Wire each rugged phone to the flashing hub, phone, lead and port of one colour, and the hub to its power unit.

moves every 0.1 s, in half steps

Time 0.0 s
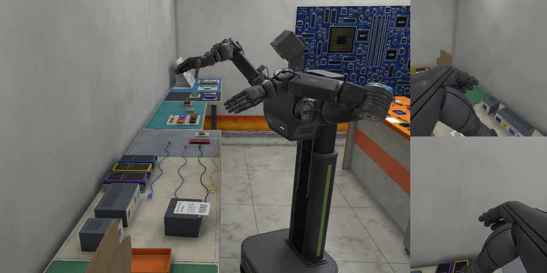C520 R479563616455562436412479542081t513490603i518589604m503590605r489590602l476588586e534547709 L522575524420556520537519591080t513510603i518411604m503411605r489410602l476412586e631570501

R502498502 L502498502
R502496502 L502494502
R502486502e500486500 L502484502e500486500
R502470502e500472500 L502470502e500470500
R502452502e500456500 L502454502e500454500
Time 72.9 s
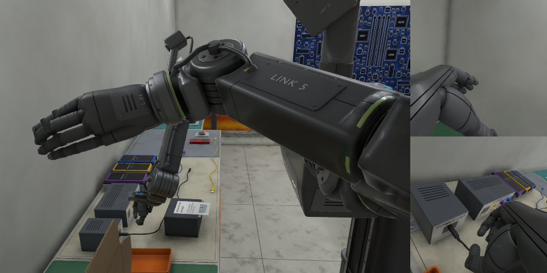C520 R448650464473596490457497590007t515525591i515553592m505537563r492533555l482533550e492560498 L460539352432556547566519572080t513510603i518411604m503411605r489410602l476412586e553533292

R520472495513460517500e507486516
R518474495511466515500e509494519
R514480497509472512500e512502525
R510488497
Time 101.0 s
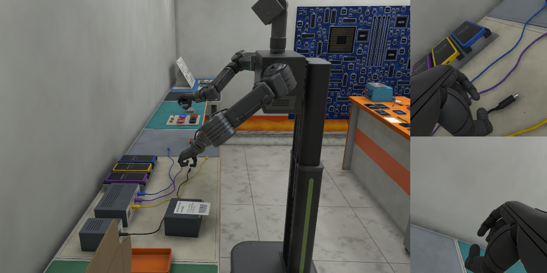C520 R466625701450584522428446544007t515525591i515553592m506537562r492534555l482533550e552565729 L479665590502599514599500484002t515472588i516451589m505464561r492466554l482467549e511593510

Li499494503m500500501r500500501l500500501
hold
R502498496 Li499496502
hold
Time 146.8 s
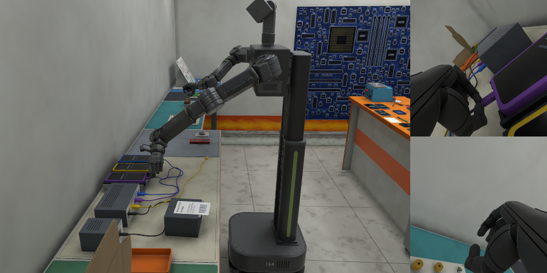C520 R468624777450584522428446544007t515525591i515553592m506537562r492534555l482533550e553565805 L443665562498592460499540592000t513466591i516456593m506462553r492464547l482465543e505591599

Lt502507500i499492498m499501508r500503506l500501504
Lt502509501i499491499r500501507
Lt502510501i499491500r500501505
L506484506500506502500t502508500i499495501m500500502r500500503l501501503
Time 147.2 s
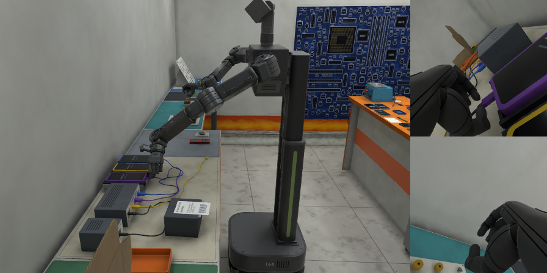C520 R467625777450584522428446544007t515525591i515553592m506537562r492534555l482533550e553565805 L443665562499591460499540591005t514473591i515447591m505463561r492466554l481466547e505590597

L510472507500512502500t501503499i500499500l501501503e500454460
L516464507502522502500t500499500i500501500
L522464505506530502500t499498500
L524466503510538503500i500501500
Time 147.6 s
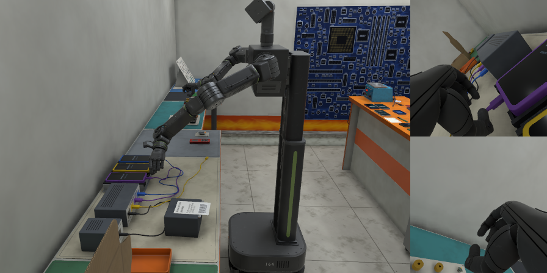C520 R467624777450584522428446544007t515525591i515553592m506537562r492534555l482533550e553565805 L445661563494592460507540591008t515476591i515446591m505463562r492467555l482467550e507582589

L526466500514542505500
L526466500516546505500
L526464500516546505500
L526464500516546505500
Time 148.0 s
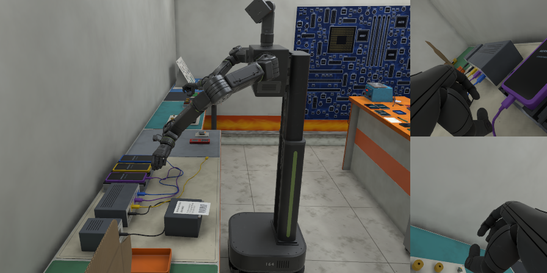C520 R468624777450584522428446544007t515525591i515553592m506537562r492534555l482533550e553565805 L448656563483594470528534590007t514475590i515446592m505463562r492467555l482467550e514573575

L526464500516546507500
L524464501516546507500e584478427
L524464499516546507500e592490430
L524464499514546507500e591490439
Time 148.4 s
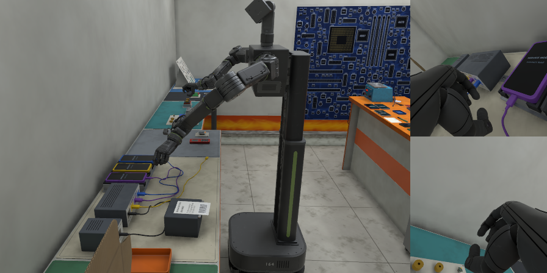C520 R467624777450584522428446544007t515525591i515553592m506537562r492534555l482533550e553565805 L451651564475595483548528583007t514475590i515446592m505463562r492467555l482467550e526568563

L522464497514544507500
L520468499512538505500
L516474499510530505500
L512484499506520504500
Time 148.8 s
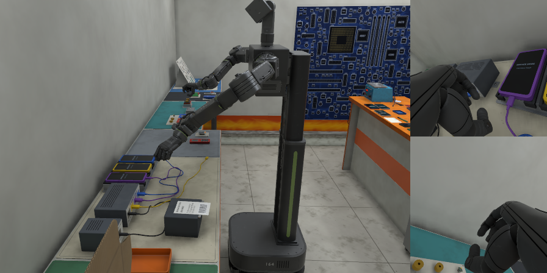C520 R468624777450584522428446544007t515525591i515553592m506537562r492534555l482533550e553565805 L454646564470595495564524573007t514475590i515446592m505463562r492467555l482467550e538566556

L506492500
hold
hold
L502498500
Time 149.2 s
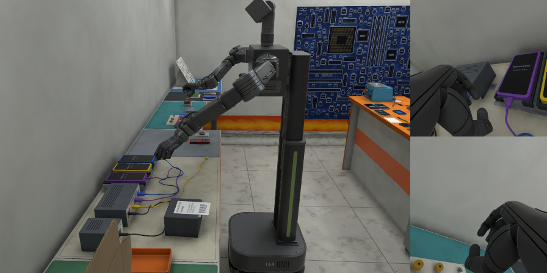C520 R467624777450584522428446544007t515525591i515553592m506537562r492534555l482533550e553565805 L454645564469595498567524570007t514475590i515446592m505463562r492467555l482467550e541566555

hold
hold
hold
L502498502
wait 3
L513496515498508502500t500501500i500499500
L526494533496516504500
